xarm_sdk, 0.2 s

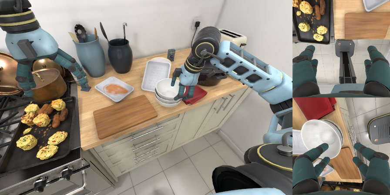R 422 -315 172, 24 2 -97, -91 34 -23, 55, tips 19 -35 131, 19 36 131, -19 36 131, -19 -36 131. L 474 83 307, 0 0 -100, 0 -100 0, 112, tips 19 66 131, 19 -66 131, -19 -66 131, -19 66 131. Camera 128 -35 516, 64 -28 -71, -40 -91 0
right.set_servo_cartesian([421.6, -315.1, 171.7, -166.9, 5.6, -108.8])
right.set_gripper_position(420)
right.move_thumb(18.6, -35.5, 130.6)
right.move_index(18.6, 35.9, 130.9)
right.move_middle(-18.6, 35.9, 130.9)
right.move_ring(-18.6, -35.9, 130.9)
left.set_servo_cartesian([474.4, 82.8, 307.2, -179.9, 0.1, 0.0])
left.set_gripper_position(850)
left.move_thumb(18.6, 66.1, 131.0)
left.move_index(18.6, -66.1, 131.1)
left.move_middle(-18.6, -66.1, 131.1)
left.move_ring(-18.6, 66.1, 131.0)

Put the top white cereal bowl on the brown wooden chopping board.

right.set_servo_cartesian([422.5, -311.0, 171.0, -164.1, 0.3, -108.1])
right.set_gripper_position(422)
right.move_thumb(18.6, -35.7, 130.6)
right.move_index(18.6, 36.3, 130.9)
right.move_middle(-18.6, 36.3, 130.9)
right.move_ring(-18.6, -36.3, 130.9)
left.set_servo_cartesian([474.4, 83.0, 307.2, -180.0, 0.0, 0.0])
